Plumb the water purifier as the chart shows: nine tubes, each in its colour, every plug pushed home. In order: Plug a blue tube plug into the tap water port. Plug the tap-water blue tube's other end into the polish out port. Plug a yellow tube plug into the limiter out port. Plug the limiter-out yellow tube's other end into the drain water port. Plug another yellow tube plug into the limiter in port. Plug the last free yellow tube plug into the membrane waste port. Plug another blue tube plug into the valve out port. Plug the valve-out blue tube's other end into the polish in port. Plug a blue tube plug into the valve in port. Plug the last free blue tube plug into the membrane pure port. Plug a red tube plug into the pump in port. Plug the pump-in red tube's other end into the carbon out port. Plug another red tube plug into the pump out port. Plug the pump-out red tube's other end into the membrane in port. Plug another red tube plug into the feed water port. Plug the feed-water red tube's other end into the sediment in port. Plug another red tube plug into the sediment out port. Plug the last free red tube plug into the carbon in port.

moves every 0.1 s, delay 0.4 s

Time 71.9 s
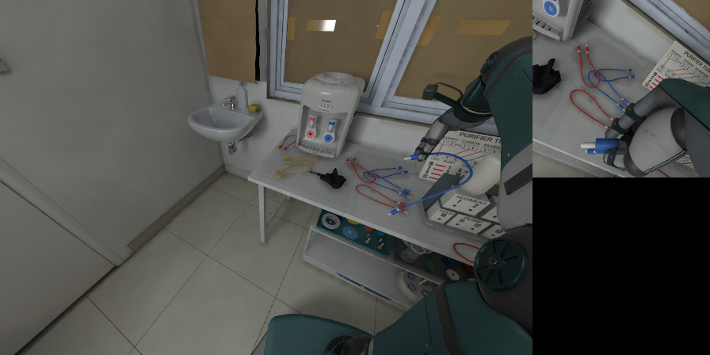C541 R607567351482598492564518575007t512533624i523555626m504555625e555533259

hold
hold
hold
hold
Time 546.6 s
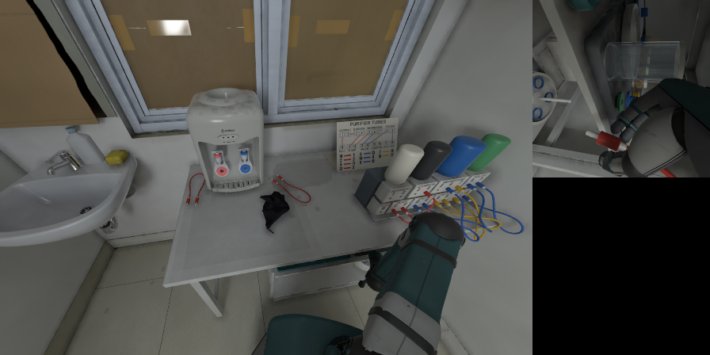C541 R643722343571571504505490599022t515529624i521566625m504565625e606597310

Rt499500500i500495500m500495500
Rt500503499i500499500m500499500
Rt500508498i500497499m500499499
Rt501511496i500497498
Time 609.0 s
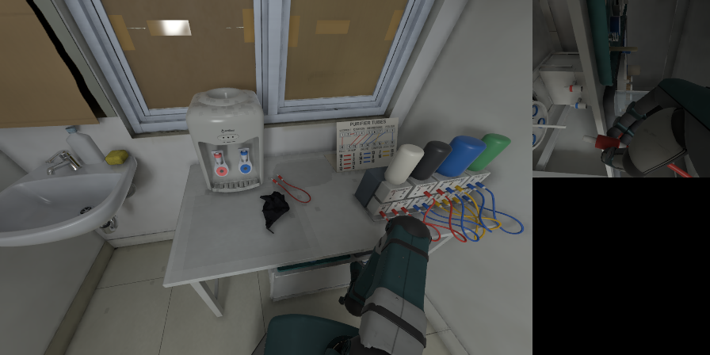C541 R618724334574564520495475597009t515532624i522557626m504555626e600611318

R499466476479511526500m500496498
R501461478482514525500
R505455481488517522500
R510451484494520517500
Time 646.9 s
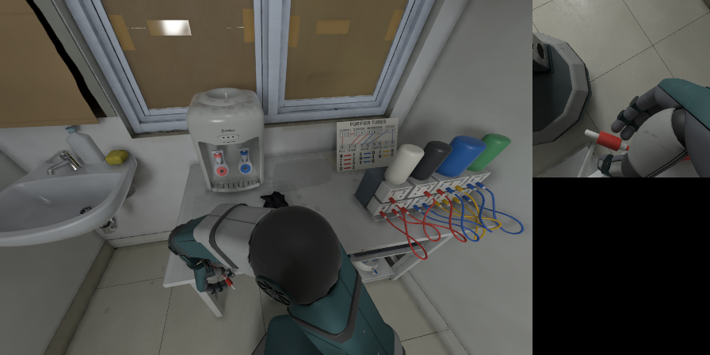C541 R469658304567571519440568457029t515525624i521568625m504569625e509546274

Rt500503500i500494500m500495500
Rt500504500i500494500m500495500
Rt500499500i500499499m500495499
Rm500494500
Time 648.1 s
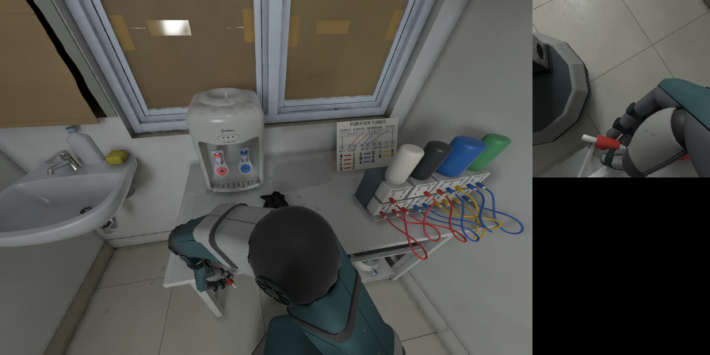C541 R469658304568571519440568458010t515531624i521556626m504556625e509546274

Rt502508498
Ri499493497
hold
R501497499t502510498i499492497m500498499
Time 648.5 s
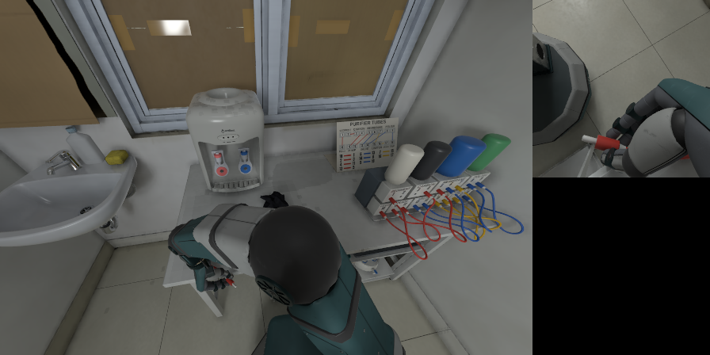C541 R469658304568571519440568458010t515531624i521556626m504556625e509546274

R501485497500499500500t502515496i499489496m500496498
R501471494
R501456492t502516496i500488496m500495498
R500445492501501500500t502516495
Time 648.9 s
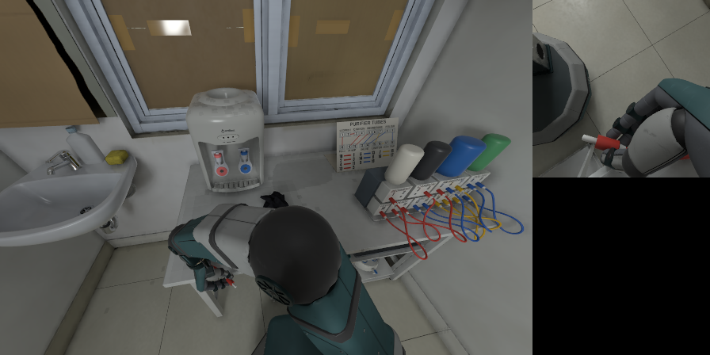C541 R469658304568571519440568458010t515531624i521556626m504556625e509546274

R499440494501504500500t502517495i499487495m500494498
R498440496501506500500i498487495
R497441497502507500500
R497441497502508500500
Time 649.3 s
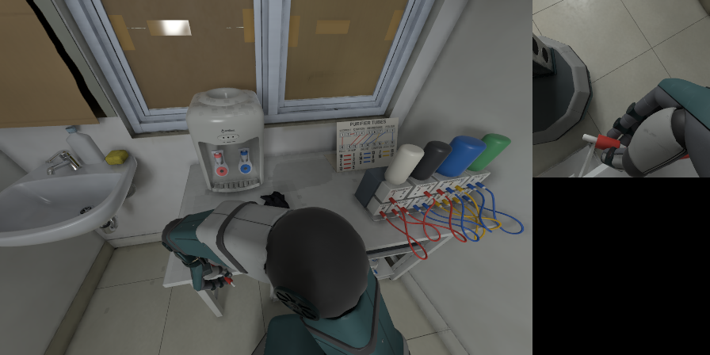C541 R469650302567571519440568457009t515532624i521556626m504555625e514542270

R497440498502508500500
R497439498502508501500
R497440498503509502500
R498439497503509503500
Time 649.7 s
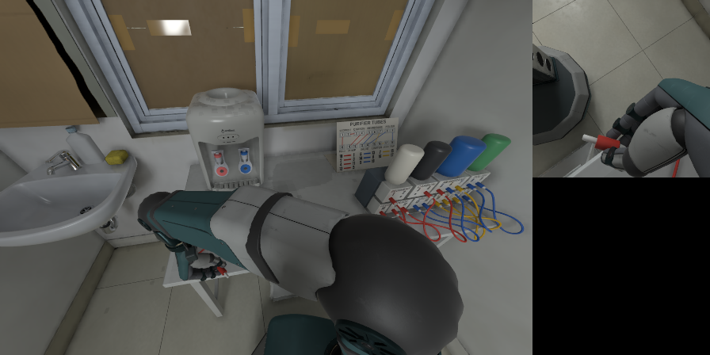C541 R468621300568572517437568463008t515532625i521555626m504555626e524537264

R499440497504509504500
R502440496504510505500
R507441494504512505500
R515449492503514503500
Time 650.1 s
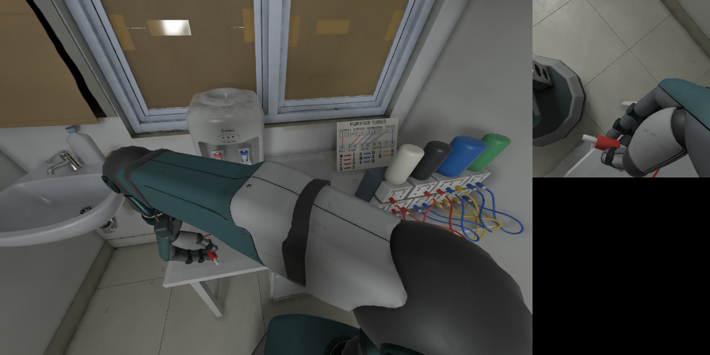C541 R467595299568573511431568474008t514532625i521555626m504555626e529535261

R530472488499518497500
R543497485496521491500
R549517487494522487500
R550528492494524485500
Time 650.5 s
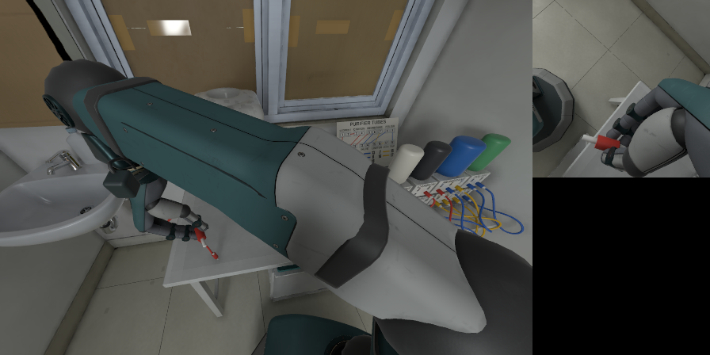C541 R468572297564577506424564486008t514532625i521555626m504555626e532534259

R550532500493527485500
R550532506493530485500
R548531511493532486500
R546529513494534487500
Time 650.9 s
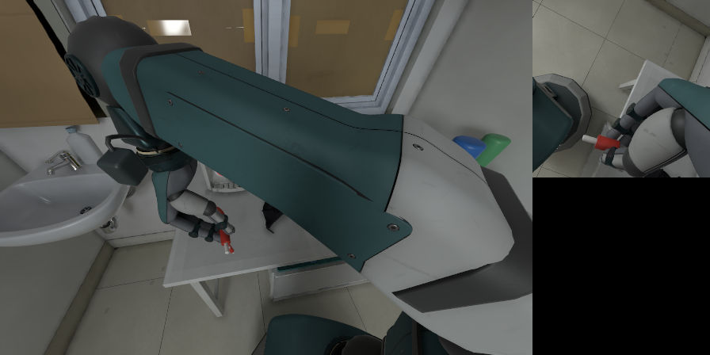C541 R485565290569570484430571508008t514532625i521555626m504555626e542533255

R545526513495535488500
R544522513495535489500
R543516512497535491500
R542512512498536492500
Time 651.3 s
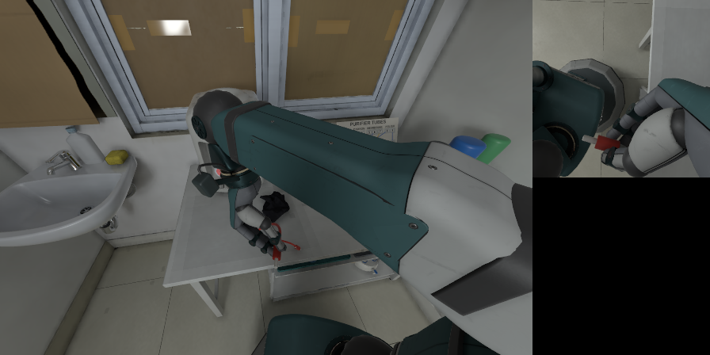C541 R507578291567552447454585525008t514532625i521555626m504555626e549532250

R543508511499536493500
R543505510500536493500
R542501509502535493500
R543499509503535493500
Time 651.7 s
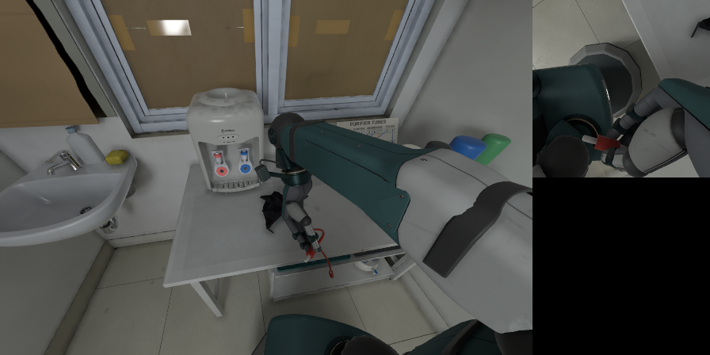C542 R527586296536538415484593534008t514532625i521555626m504555626e549532250

R544498510503535492500
R545497510503536491500
R546496509504535491500
R547495508506534490500
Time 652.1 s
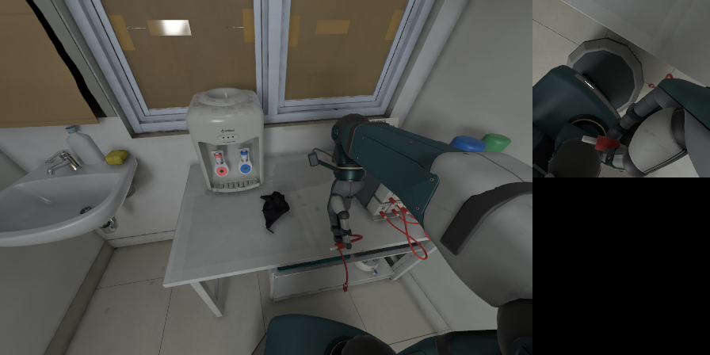C541 R545588300489536407513593535008t514532625i521555626m504555626e549532249

R548495508507534488500
R549495508508534487500
R551495509509533486500
R553495509510531485500
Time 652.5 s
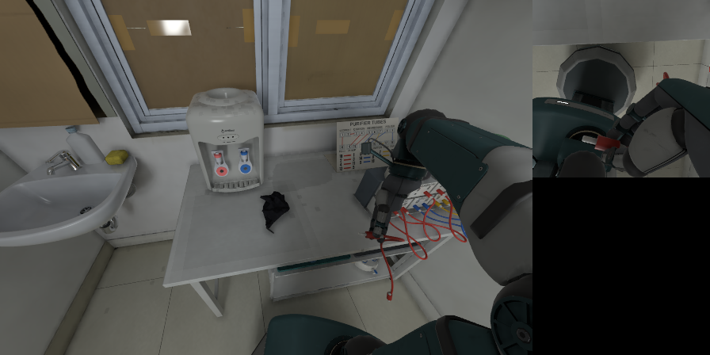C541 R565587304448544427539589525008t514532625i521555626m504555626e549532251

R554496510511528485500
R555498511512525484500
R556499512513522484500
R556500511513520484500
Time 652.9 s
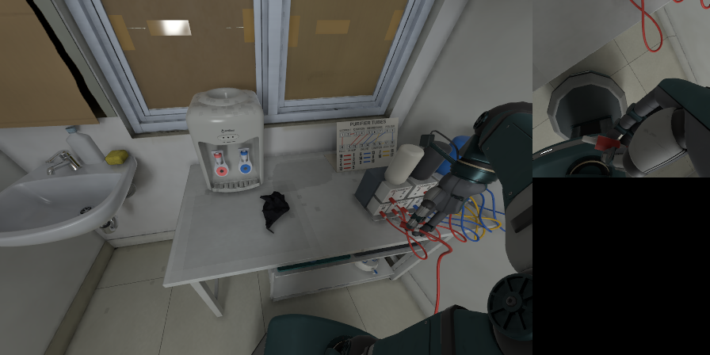C541 R587585308429561465563577508008t514532625i521555626m504555626e550532251

R557502511512518485500
R559504510511517486500
R560508510510516488500
R558512511509514490500
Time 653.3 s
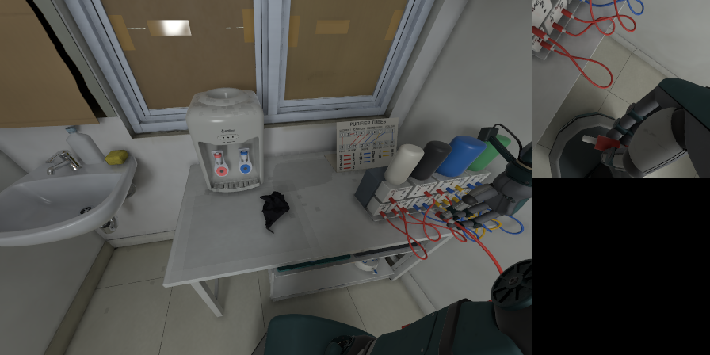C541 R611584313438578503578562492008t514532625i521555626m504555626e552532253

R550520516507511492500
R539528521506506494500
R521535524504501496500
R505538526502497498500
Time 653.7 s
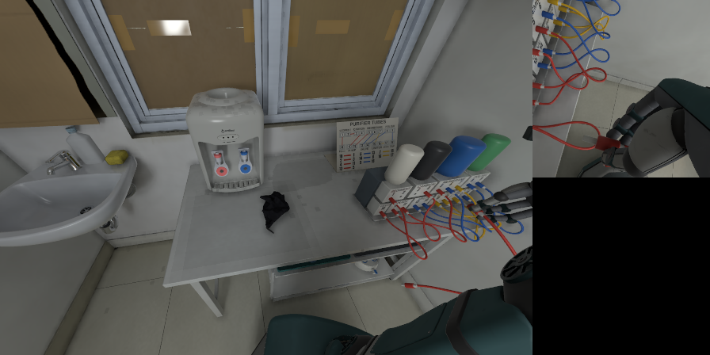C541 R636586319458586530585549480008t514532625i521555626m504555626e558533256

R493538527501495499500
R486537525501494499500
R480534523501493499500
R477531522500493499500
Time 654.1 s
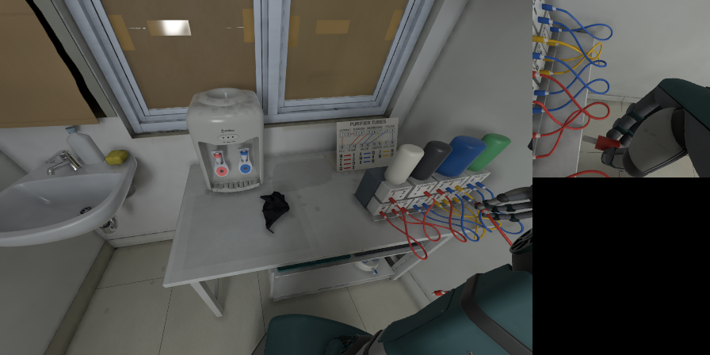C541 R652597328468586540587544475008t514532625i521555626m504555626e568535262

R478529522500494500500
R481526523500494500500
R488521523500495500500
R495518522500496500500
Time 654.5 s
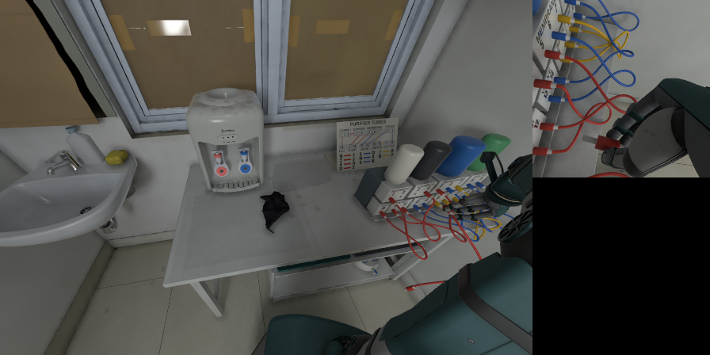C541 R647613338466586538589543484008t514532625i521555626m504555626e570536266

R499513519500497500500
R500509515
R500504508
hold
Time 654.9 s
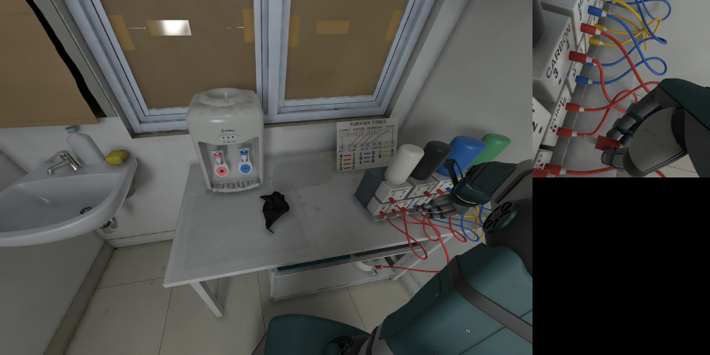C541 R639624348462586535590543492008t514532625i521555626m504555626e571538271

hold
hold
hold
hold
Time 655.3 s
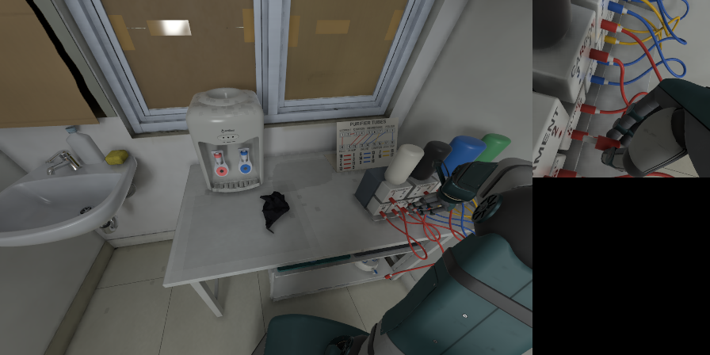C542 R639628354461586534590543494008t514532625i521555626m504555626e574540276

hold
hold
hold
hold
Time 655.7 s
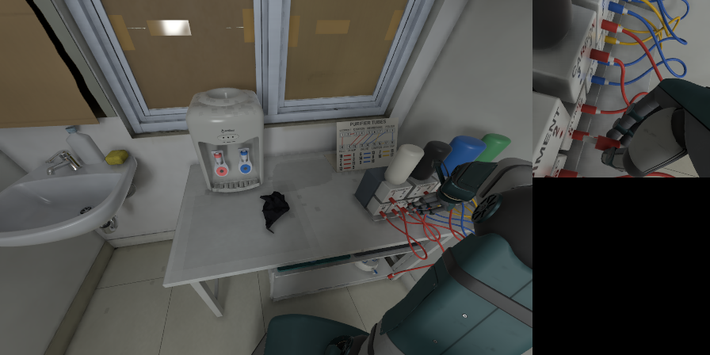C541 R639628354461586534590543494008t514532625i521555626m504555626e574540276

hold
hold
hold
hold
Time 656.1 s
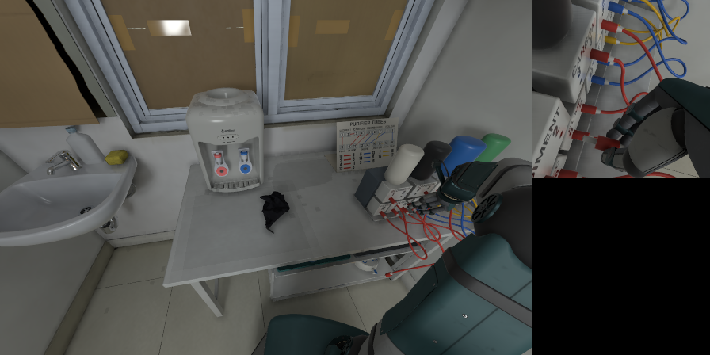C541 R639628354461586534590543494008t514532625i521555626m504555626e574540276

hold
hold
hold
hold
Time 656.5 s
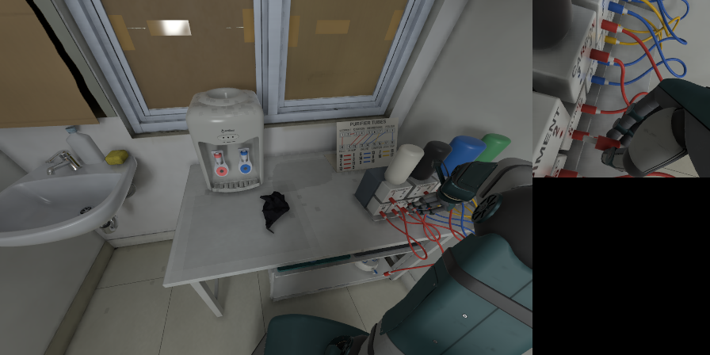C541 R639628354461586534590543494008t514532625i521555626m504555626e574540276

hold
hold
hold
hold
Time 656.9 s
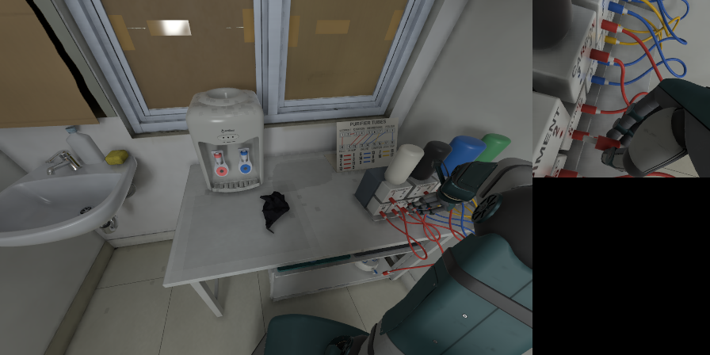C541 R639628354461586534590543494008t514532625i521555626m504555626e574540276

hold
hold
hold
hold
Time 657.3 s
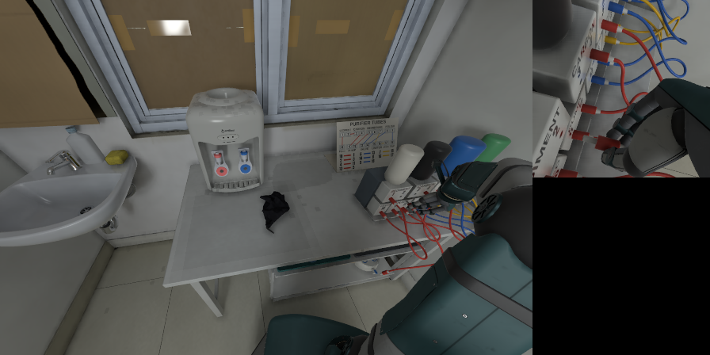C541 R639628354461586534590543494008t514532625i521555626m504555626e574540276

hold
R500500503500499500500
R499500506
R498500508500498500500
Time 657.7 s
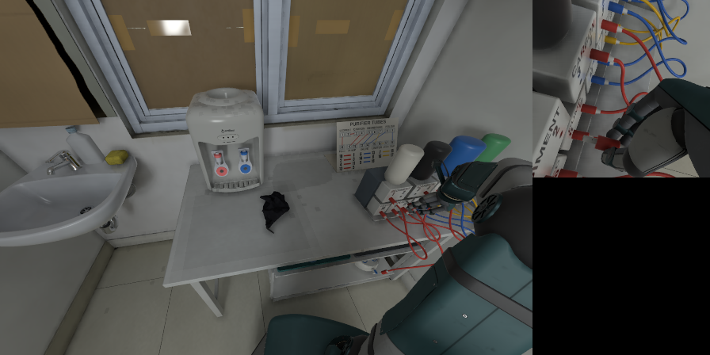C541 R639628354461586534590543494008t514532625i521555626m504555626e574540276

R498500508
R498500508501499499500
R499500507501499499500
R499500506500499500500
R499500505
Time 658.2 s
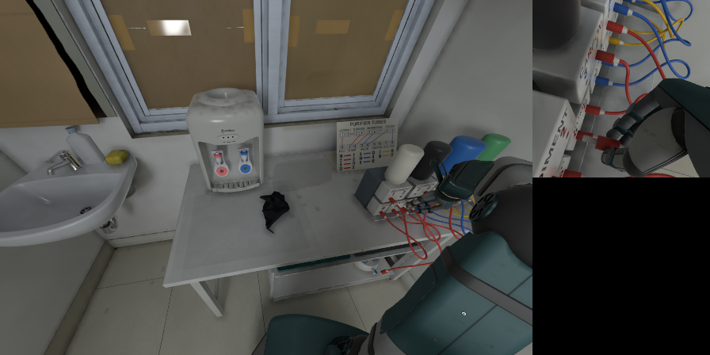C541 R638628356461586533590543496008t514532625i521555626m504555626e575541277

R499500505500499500500
R499499504
hold
hold
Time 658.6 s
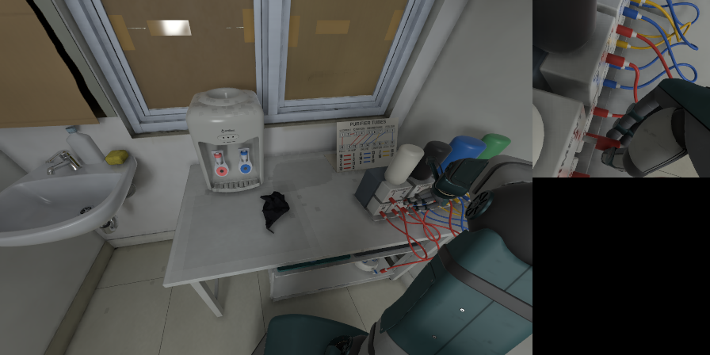C541 R638628359461586533591542498008t514532625i521555626m504555626e575541278

R500500501
hold
hold
hold
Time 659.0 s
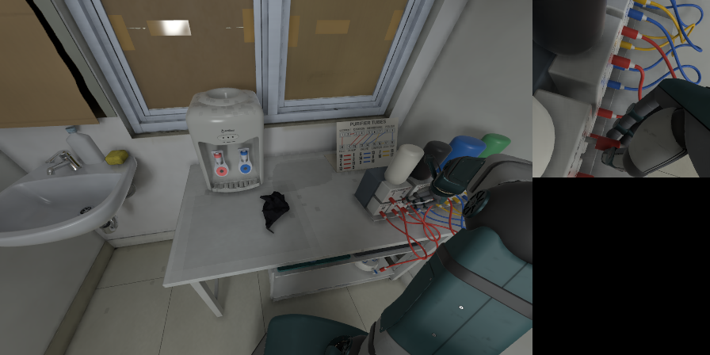C541 R637628361460586533591542498008t514532625i521555626m504555626e575542279

hold
hold
hold
hold
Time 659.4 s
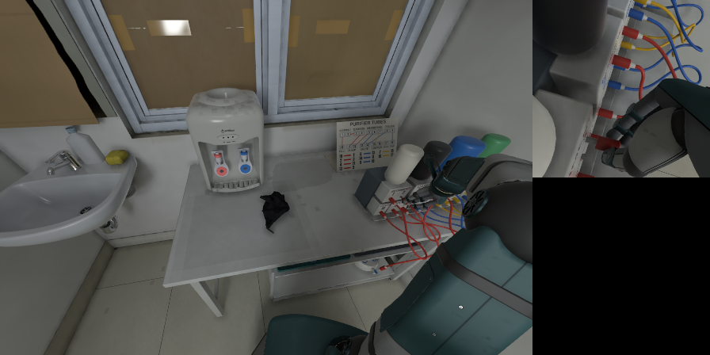C541 R637628361460586533591542498008t514532625i521555626m504555626e575542279

hold
hold
hold
hold
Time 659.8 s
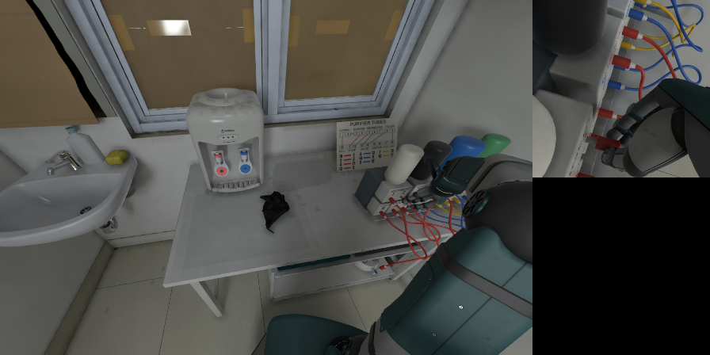C541 R637628361460586533591542498008t514532625i521555626m504555626e575542279

hold
Rt502514496i500489496m501495498
R499500500503502498500t502512497i500490497m501496498
R498500499506503496500t502511497i499491497
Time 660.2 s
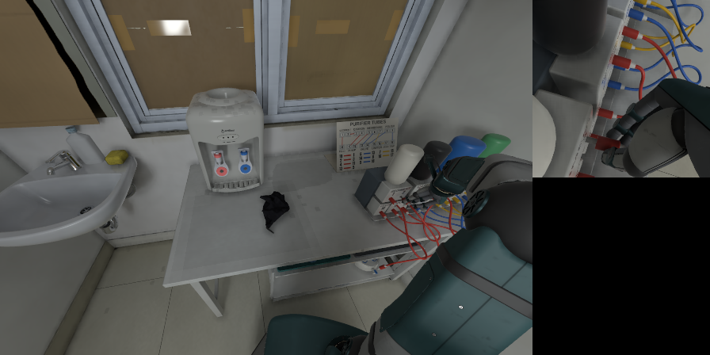C541 R637628361460586533591542498008t514532625i521555626m504555626e575542279

R498499499508503495500t502510497
R499499499508503495500m500497498
R499500500505502497500t501509498i500492498m500497499
hold
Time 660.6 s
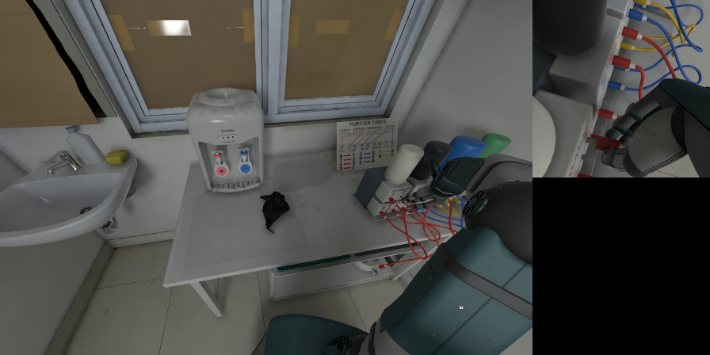C541 R637628361461586533591542498008t514532625i522555626m504555626e575541279

hold
Ri499492497
hold
Rt502509498
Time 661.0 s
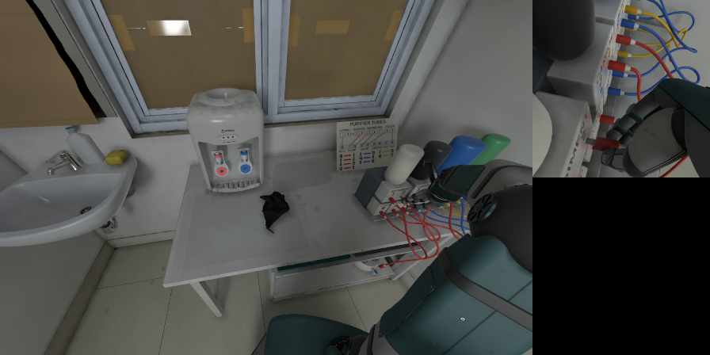C541 R637628361469584544593536498009t514531625i521555627m504555625e572539275

hold
hold
Ri499493498
R499499502t502515496i499489496m500495498
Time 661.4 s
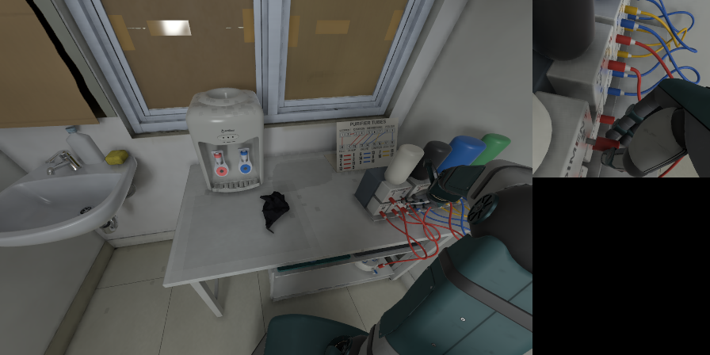C541 R637628361469584544593536498009t514531625i521555627m504555626e572539275

R498498503t503523492i499483493m500492496
R497498505t504529489i498479491m501490495
R497498508500499500500
R497499509500498500500
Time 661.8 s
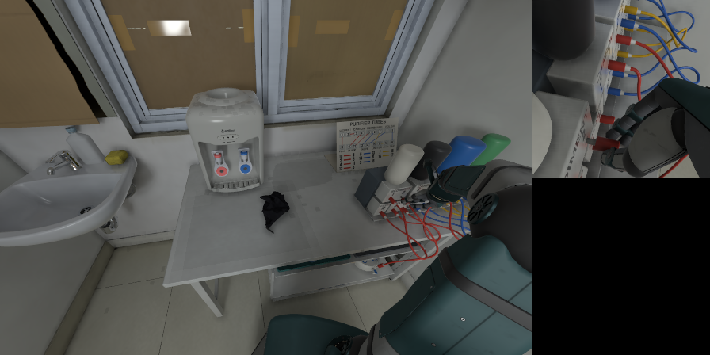C541 R637628361469584544593536498009t514531625i521555627m504555626e572539275

R497499508
R496499509t504528489i495479491m500489495
R496499509500499500500
R496500509
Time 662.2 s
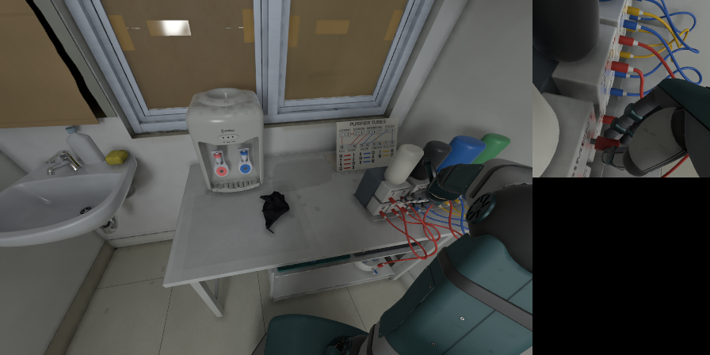C541 R636628362468584544593536499007t514533625i524555627m504554626e572539276

hold
R497500505t505528489i497477490
hold
hold
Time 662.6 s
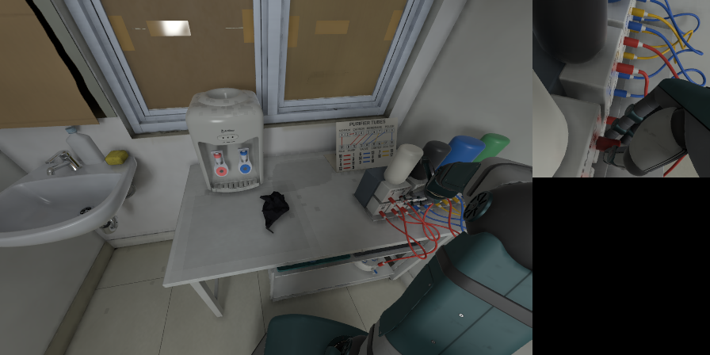C541 R636628364468584544593536500007t513534625i522555627m503555626e572540277

hold
hold
R499500501
R500500498500501500500
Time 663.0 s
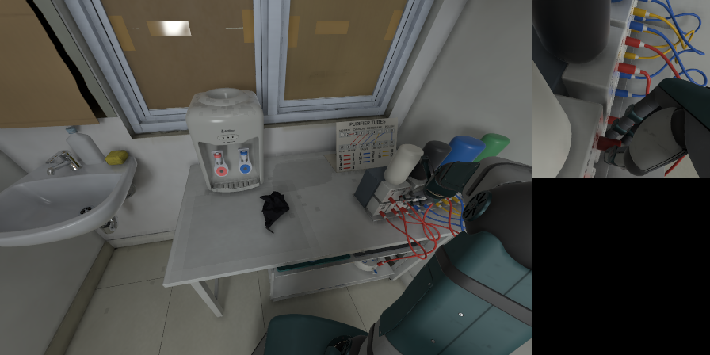C541 R636628365467584544593536500006t513534624i523555627m503555626e572540277

R499500498
R499500499500500500500
hold
R499500499
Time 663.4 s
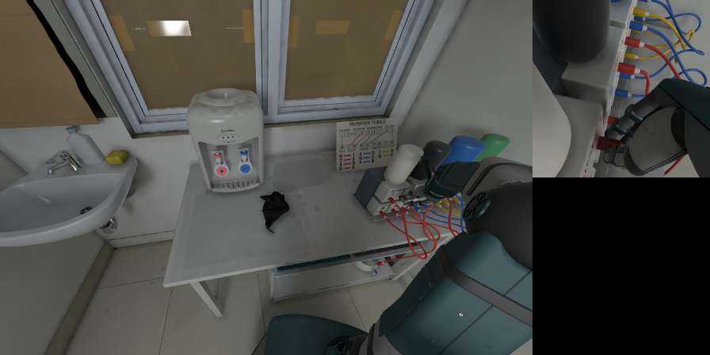C541 R636628364468584544593536500006t513534625i523555627m503555626e572540277

hold
Rt503520493i496485494m501494497
R500499499t502510497i498494497m501500498
R501493498t501493499i500512499m501511499
